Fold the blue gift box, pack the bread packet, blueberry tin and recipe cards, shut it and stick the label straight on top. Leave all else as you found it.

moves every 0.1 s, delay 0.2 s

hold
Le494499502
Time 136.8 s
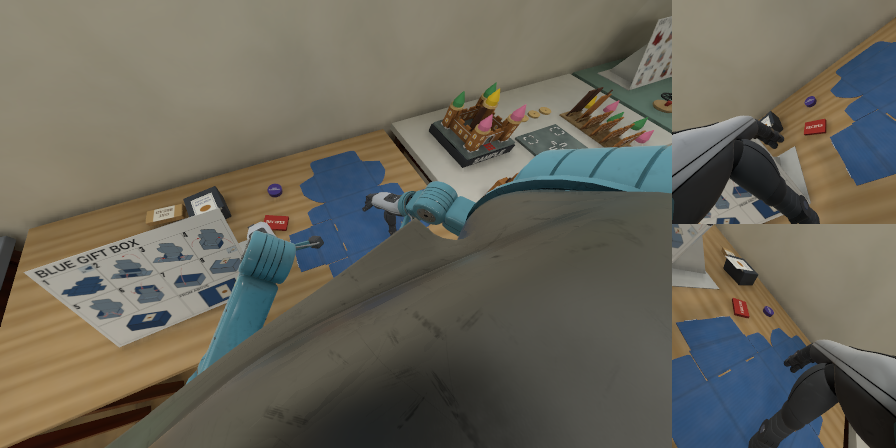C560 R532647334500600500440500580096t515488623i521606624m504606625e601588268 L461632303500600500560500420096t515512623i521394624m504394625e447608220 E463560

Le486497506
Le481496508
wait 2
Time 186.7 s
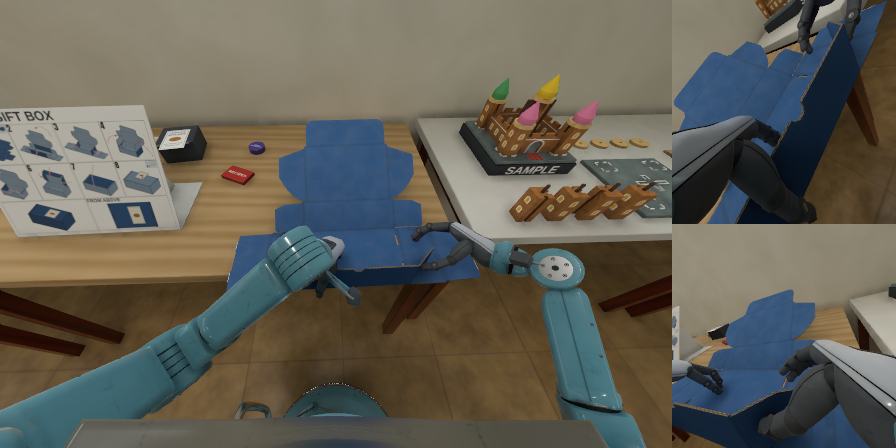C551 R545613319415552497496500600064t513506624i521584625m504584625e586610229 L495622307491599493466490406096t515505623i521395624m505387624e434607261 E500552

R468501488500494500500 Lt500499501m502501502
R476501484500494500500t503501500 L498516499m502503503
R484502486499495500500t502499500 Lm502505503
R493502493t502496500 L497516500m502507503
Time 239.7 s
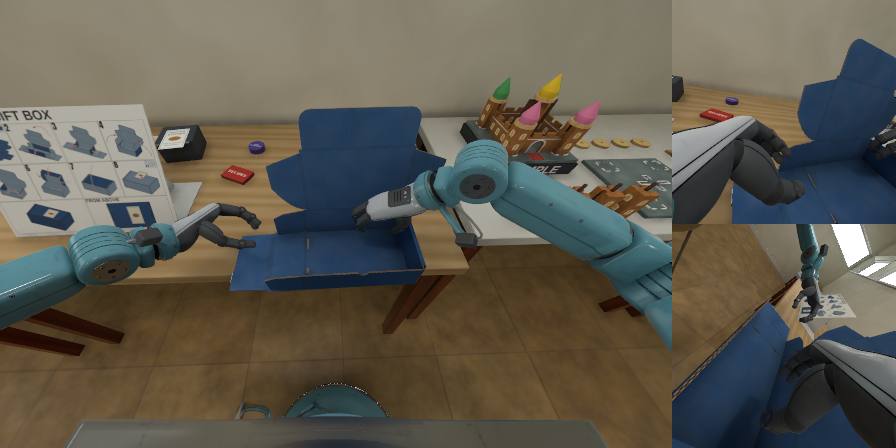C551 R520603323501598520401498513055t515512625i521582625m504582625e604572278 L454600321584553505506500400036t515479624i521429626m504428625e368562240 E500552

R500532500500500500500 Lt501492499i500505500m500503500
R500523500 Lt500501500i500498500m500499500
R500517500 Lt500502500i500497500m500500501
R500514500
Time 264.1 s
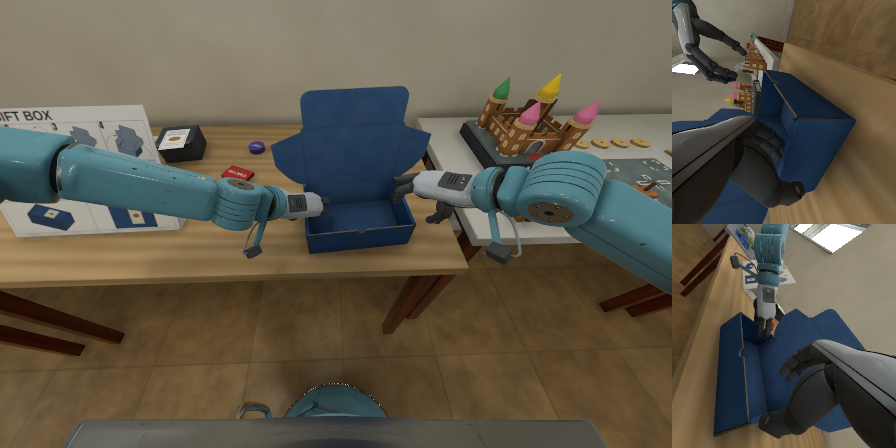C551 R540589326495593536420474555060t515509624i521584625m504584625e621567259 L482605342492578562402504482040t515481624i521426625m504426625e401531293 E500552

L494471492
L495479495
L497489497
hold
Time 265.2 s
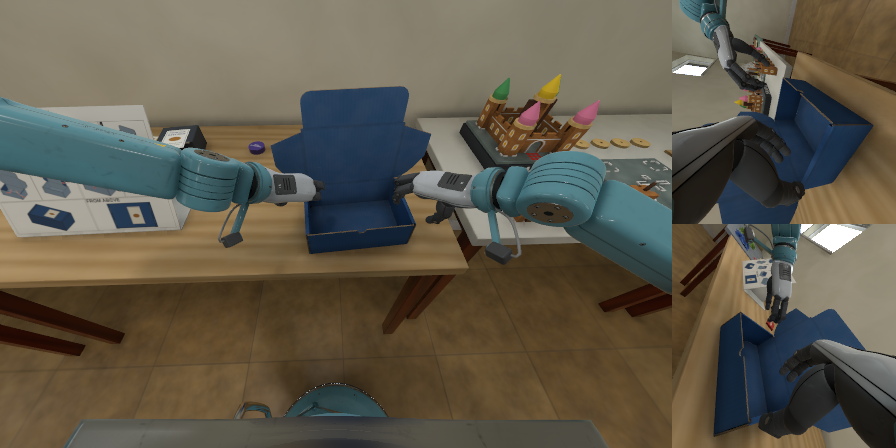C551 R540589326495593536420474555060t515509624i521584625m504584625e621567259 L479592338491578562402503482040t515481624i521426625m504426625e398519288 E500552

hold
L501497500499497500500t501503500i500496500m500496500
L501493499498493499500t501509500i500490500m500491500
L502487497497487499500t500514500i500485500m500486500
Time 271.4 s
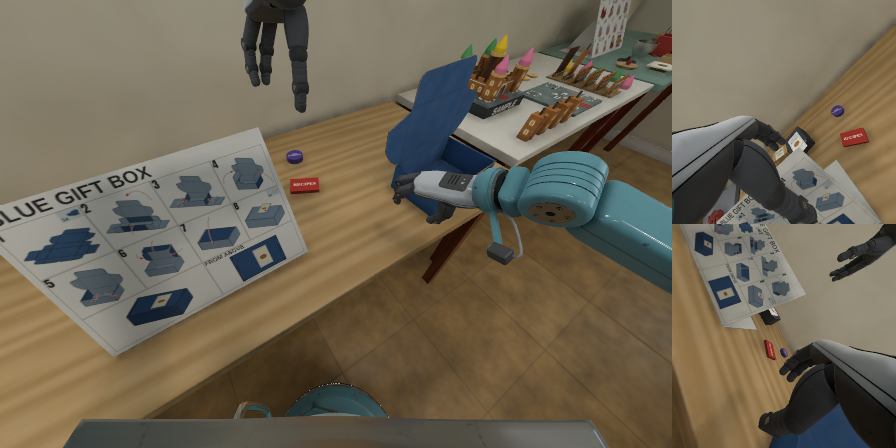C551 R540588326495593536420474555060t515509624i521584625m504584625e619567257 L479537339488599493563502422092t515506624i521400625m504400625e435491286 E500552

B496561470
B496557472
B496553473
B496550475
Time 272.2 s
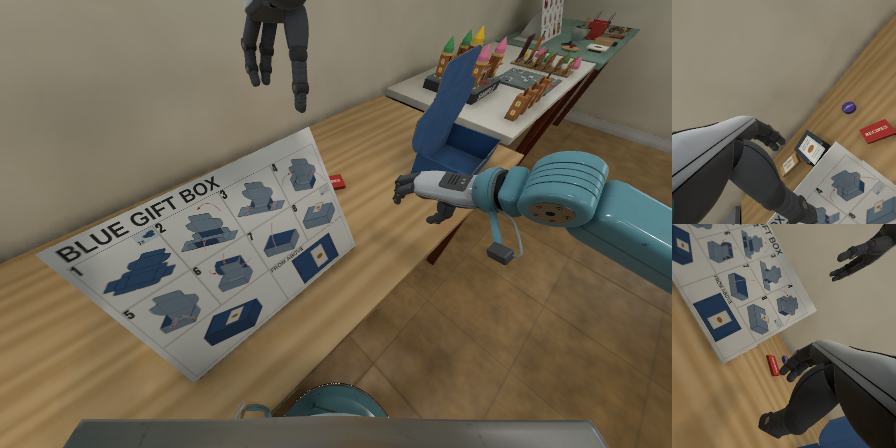C551 R540588326495593536420474555060t515509624i521584625m504584625e620567258 L479537339488599493563502422092t515506624i521400625m504400625e436491286 E500552

B497527486
B498522489
B499517492
B499512494
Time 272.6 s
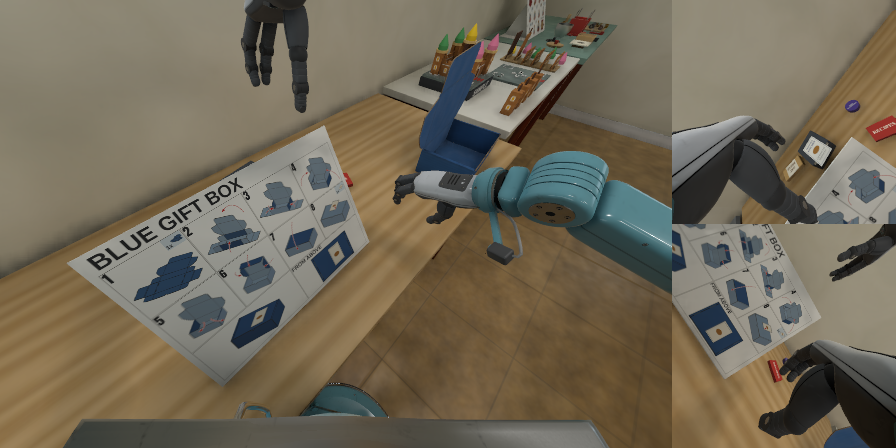C551 R540588326495593536420474555060t515509624i521584625m504584625e621567258 L479537339488599493563502422092t515506624i521400625m504400625e437491286 E500552

B499507496
hold
hold
hold
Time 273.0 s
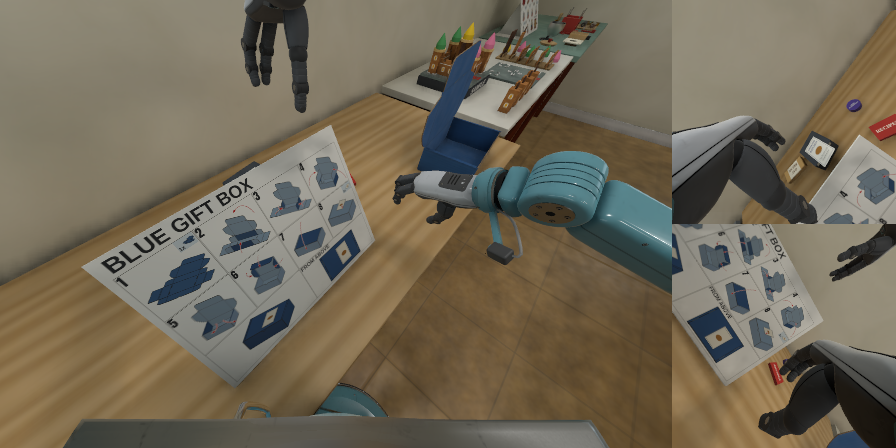C551 R540588326495593536420474555060t515509624i521584625m504584625e622567259 L479537339488599493563502422092t515506624i521400625m504400625e438491286 E500552

hold
hold
L494503502
L488506505
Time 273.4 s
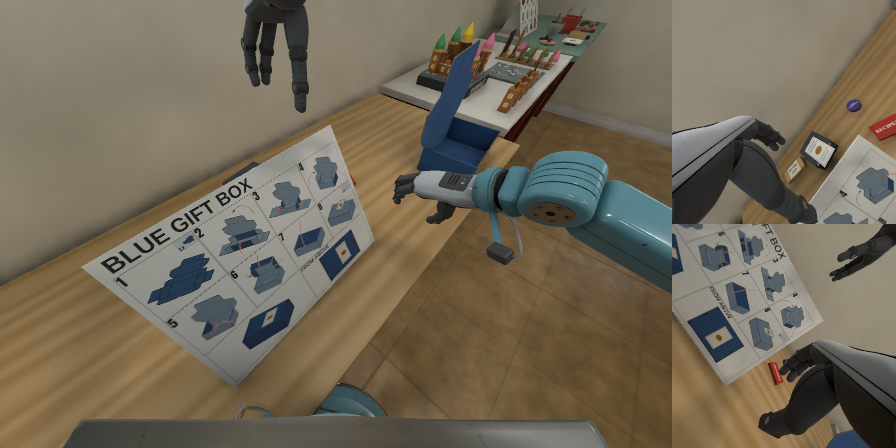C551 R540588326495593536420474555060t515509624i521584625m504584625e622567259 L479537339488599493563502422092t515506624i521400625m504400625e438491286 E500552

L478512509
L470517512
L461523515
L456527515e466511501
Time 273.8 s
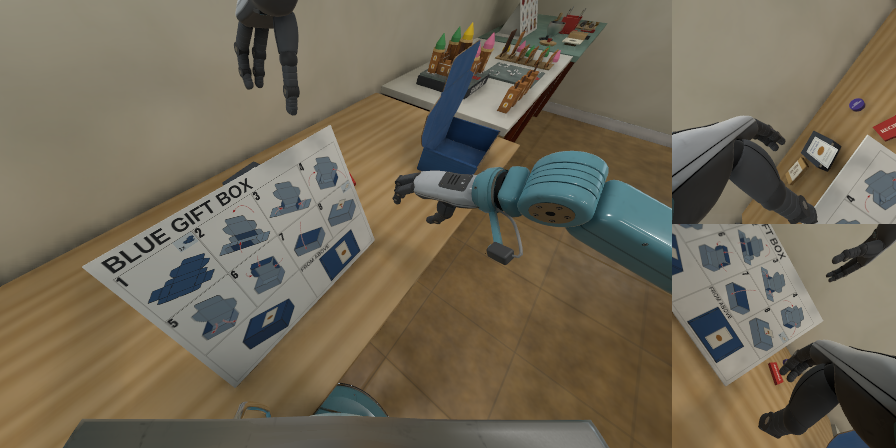C551 R540589326494593536420474555060t515509624i521584625m504584625e622567259 L473540342488599493563502422092t515506624i521400625m504400625e431493287 E500552

L455531514500499500500e466513500
L456533512e467515499
L456535510e468517499
L457537508e469518498
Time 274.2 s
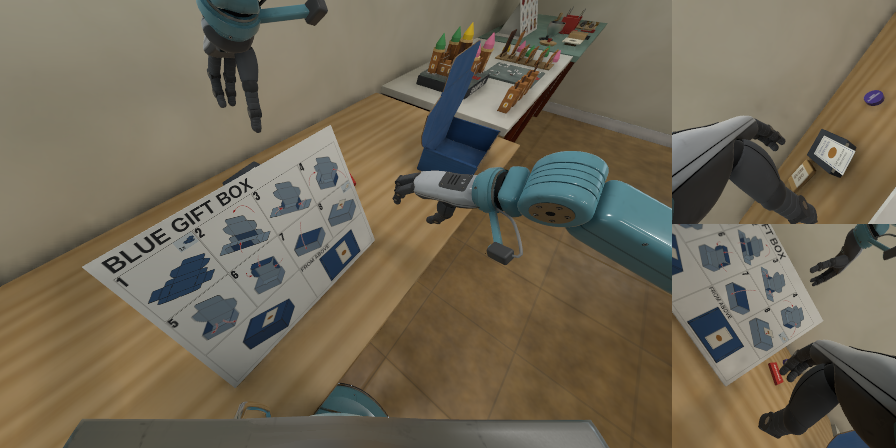C551 R540589326494593536420474555060t515509624i521584625m504584625e622567259 L455552348488599493564502423092t515506624i521400625m504400625e417499287 E500552

L459538506e471520498
L460540505e472520496
L461542504e475520496
L462543503500499500500e474526496
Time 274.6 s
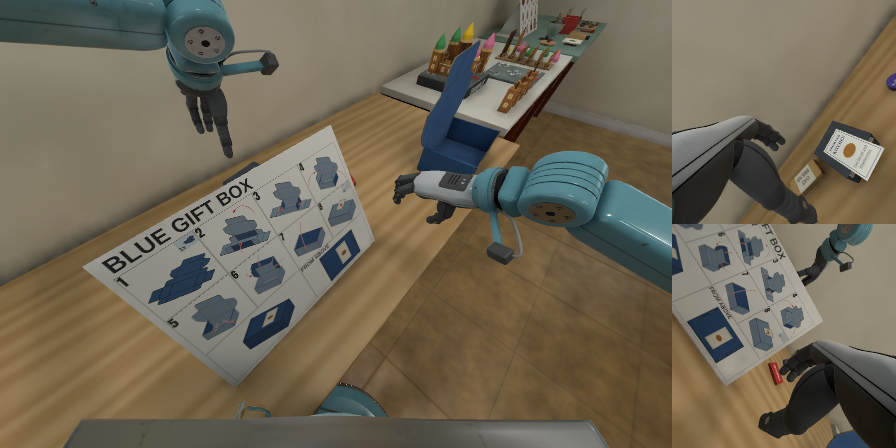C551 R540589326494593536420474555060t515509624i521584625m504584625e622567259 L437567351488599493564502423092t515506624i521400625m504400625e404507286 E500552

L463543502e475532497
L464544501
L465545501e479533494
L467544500
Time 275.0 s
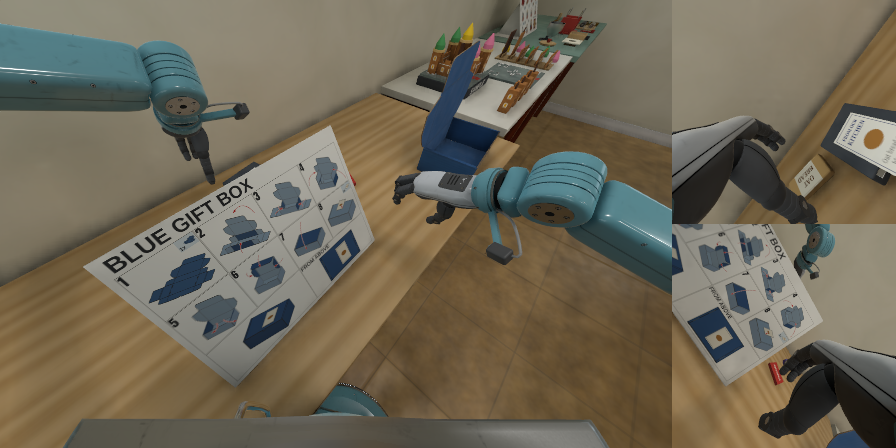C551 R540589326495593536420474555060t515509624i521584625m504584625e622567259 L423583352488599492564502423092t515506624i521400625m504400625e396516285 E500552

L470541499
L475535499
L482525499501499500500
L488516499e494516497
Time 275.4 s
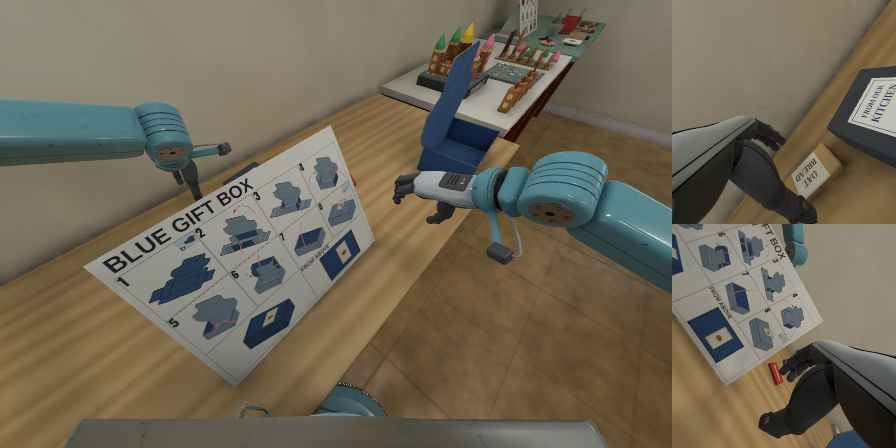C551 R540589326495593536420474555060t515509624i521584625m504584625e622567259 L408603352488599492564502423092t515506624i521400625m504400625e388529283 E500552

L494508500
L498503500
hold
hold
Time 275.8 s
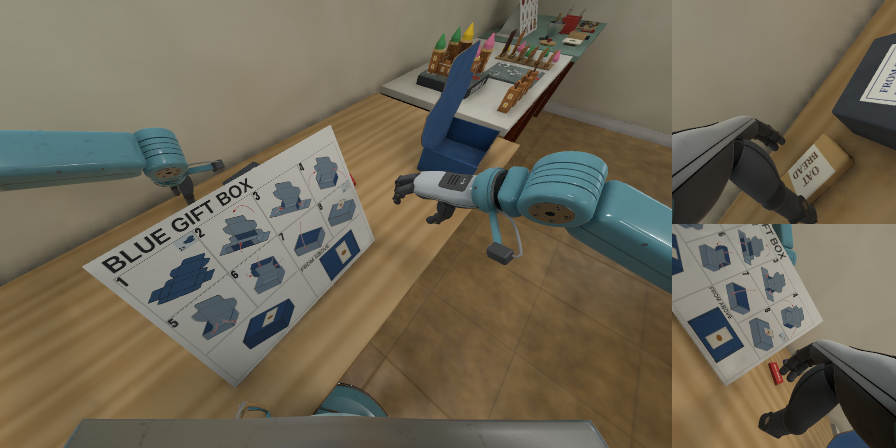C551 R540589326495593536420474555060t515509624i521584625m504584625e622567259 L404609352488599493565503424092t515506624i521400625m504400625e386533281 E500552

L500500500
L500501500
L501505500
L502510500
L503517499500501500500
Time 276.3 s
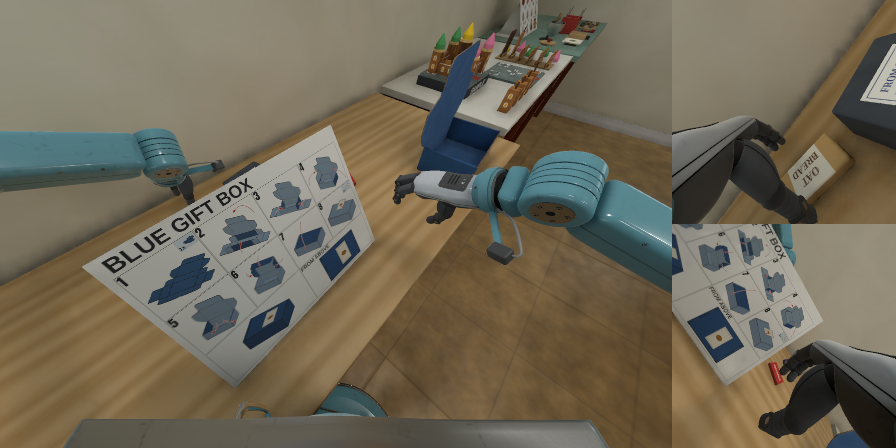C551 R540589326495593536420474555060t515509624i521584625m504584625e622567259 L404609352488599493565503424092t515506624i521400625m504400625e386534282 E500552

L504521499
L503522500
L501520500
L499516500
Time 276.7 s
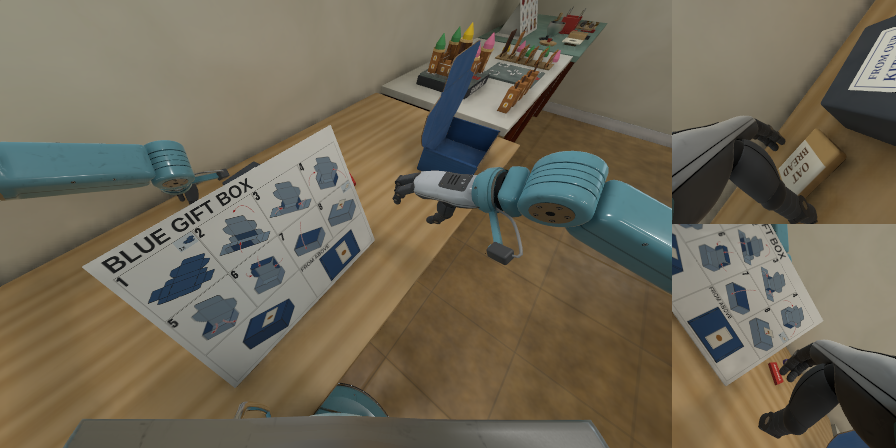C551 R540589326495593536420474555060t515509624i521584625m504584625e622567259 L405617352488599493564503423092t515506624i521400625m504400625e388538283 E500552

L500511500
L500505500
hold
L500500500
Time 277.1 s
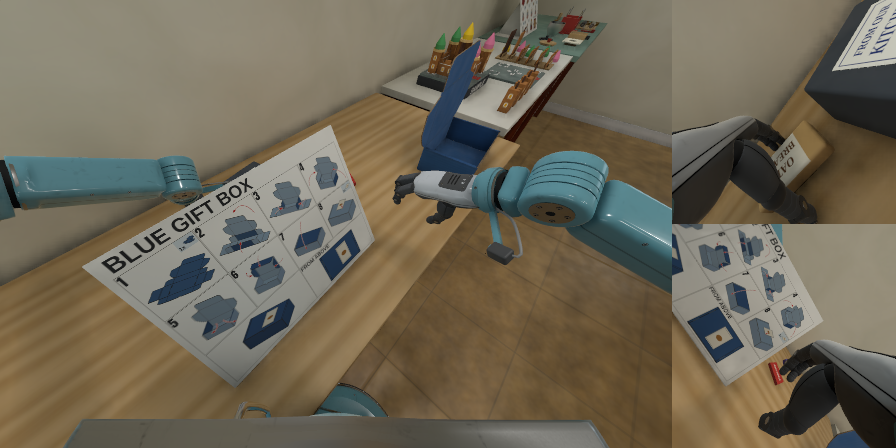C551 R540589326495593536420474555060t515509624i521584625m504584625e622567259 L405623352488599493564503423092t515506624i521400625m504400625e389540284 E500552

Lt500496500i500504500m500503500
Lt500490500i500510500m500509500
Lt500487500i500513500m500512500
Lt500487500i500513500m500512500
Lt500487500i500513500m500512500
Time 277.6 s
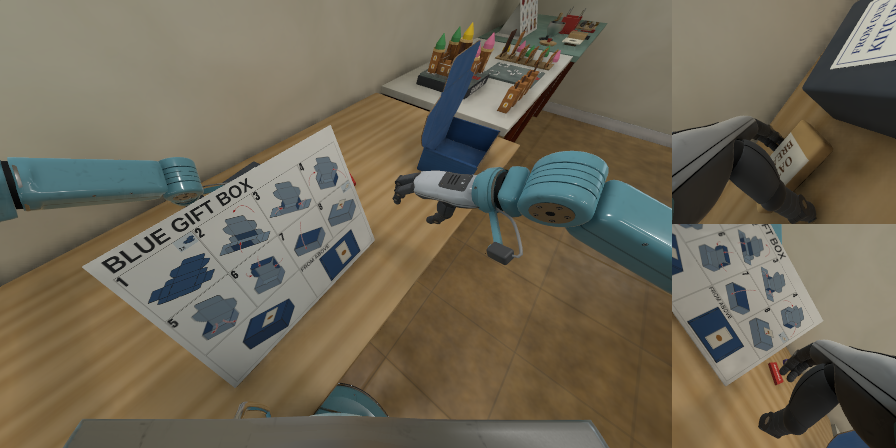C551 R540589326495593536420474555060t515509624i521584625m504584625e622567259 L405623352488599493564503423079t515500624i521407625m504405625e389540284 E500552

Lt500487500i500499500m500512500
Lt500488500m500512500
Lt500499500i500503500m500499500
Lt500497500i500508500m500500499
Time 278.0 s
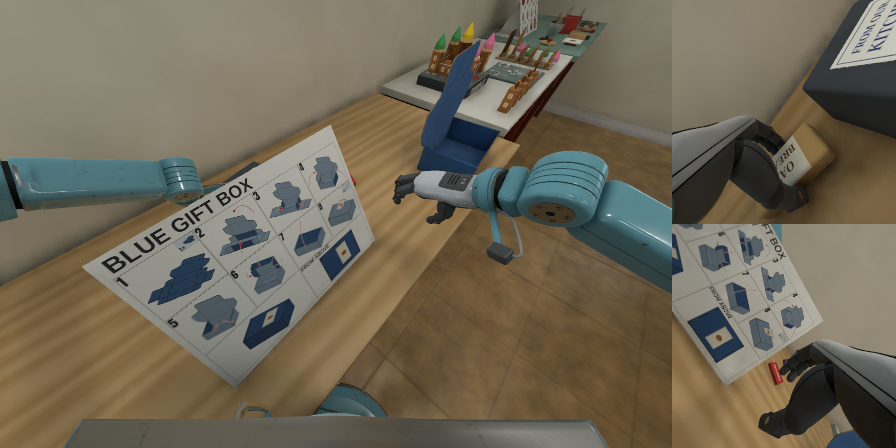C551 R540589326495593536420474555060t515509624i521584625m504584625e622567259 L405623352488599493564503423056t515487624i521416625m504418625e389540284 E500552

Lt500492499i500511500m500502499
Lt500491499
Lt500489499i500507500m500504500
Li499508499m500505499
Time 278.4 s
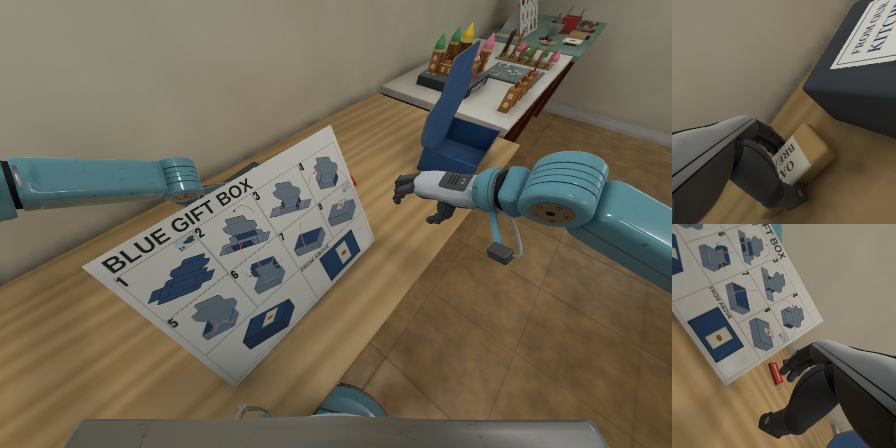C551 R540589326495593536420474555060t515509624i521584625m504584625e622567259 L405623352488599493564503423054t515487624i521419625m504418625e389540284 E500552

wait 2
R507497500499502500500 L500495500
R515494500499504501500 L500488500
R527490500498506502500 L500478500e497487497
R538486500497508503500 L501470499500501500500e496484496
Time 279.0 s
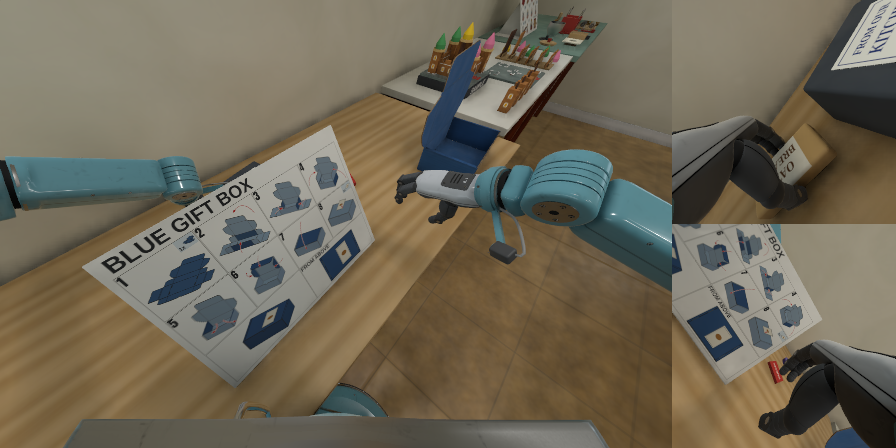C551 R543587326495593535422474557060t515509624i521584625m504584625e623565257 L405621352488599493564503423052t515487624i521420625m504419625e388539283 E500552

R549482501496511503500 L505461497500503500500e493480492
R555480501496513504500 L509455495500506500500e491480489
R558479501496514504500 L516449492500511500500e491477487
R559478501496514504500 L522447489499515500500
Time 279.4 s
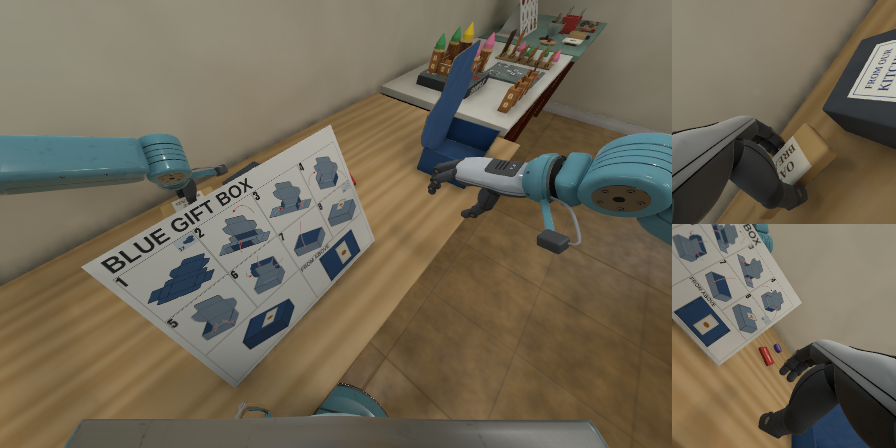C551 R562580326495595531433474569060t515509624i521584625m504584625e631552245 L407605351488599494561503421052t515487624i521420625m504419625e385531280 E500552

R559478500496514504500 L528445486499519500500
R559478501497514505500 L531444485499521500500
R559478501497514505500 L532443484500522500500e495477485
R558479500497514505500 L532444483500522500500e497477486
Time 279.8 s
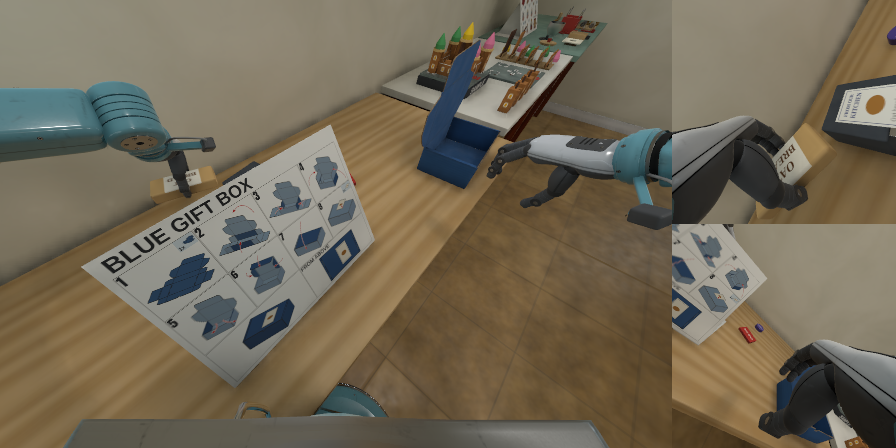C551 R586571326495596527450474582060t515509624i521584625m504584625e635535230 L418583345486599497539503408052t515487624i521420625m504419625e381523274 E500552

R552481500498513505500 L532444483500522500500e499479488
R544484500498511504500 L532444484499522500500e501481491
R532488500499507503500 L532443485499523500500e504479493
R521493500499505501500 L532443484499522500500e506480495
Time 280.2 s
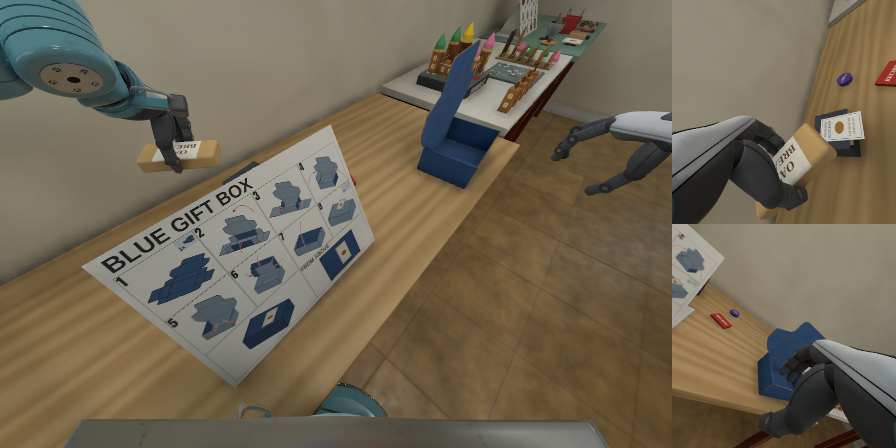C551 R608563326493597525467474591060t515509624i521584625m504584625e634527222 L431559339486599502508503400052t515487624i521420625m504419625e381514269 E500552

R511497500 L532443484500522500500e508479496
R504499500500501500500 L531445484500522500500e510480498
L528450486500520499500e511481499
L524458488499517499500
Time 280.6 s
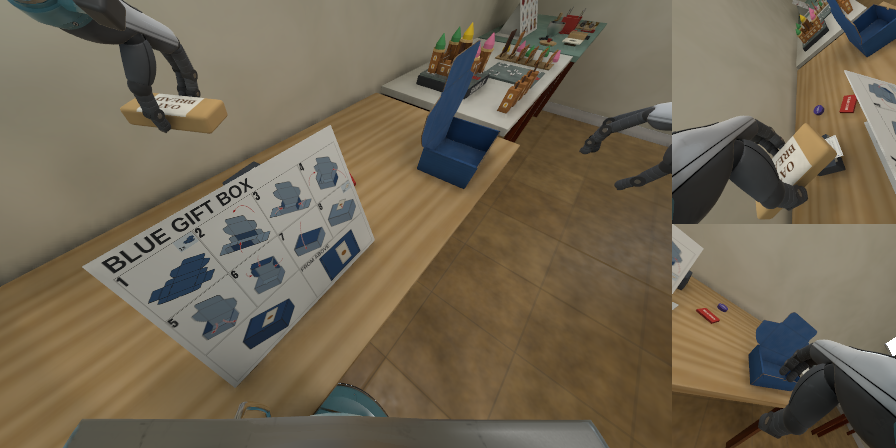C551 R614562326492597525472474592060t515509624i521584625m504584625e633526221 L444536332487599506475503403052t515487624i521420625m504419625e384505267 E500552

L517469492500512500500
L511479494500508500500
L505490497
hold
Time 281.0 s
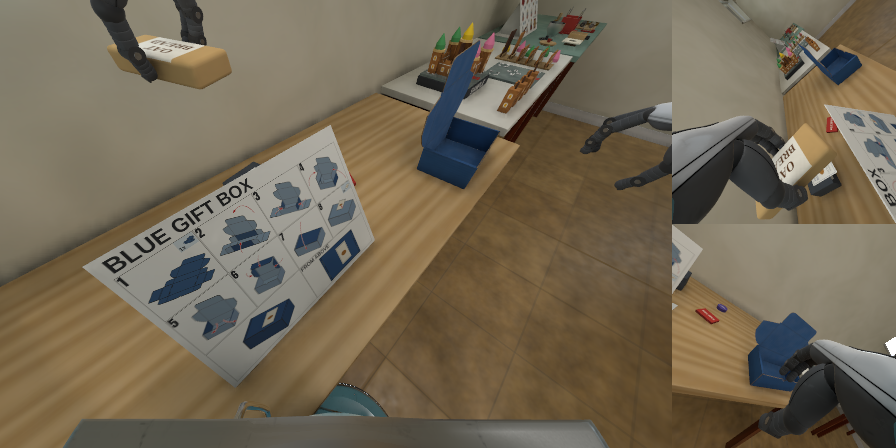C551 R614562326492597525472474592060t515509624i521584625m504584625e633526221 L452523328488599508458503409052t515487624i521420625m504419625e387501268 E500552

hold
L500500500
B501497501
B502493504
Lt500489499m501503500 B504488507
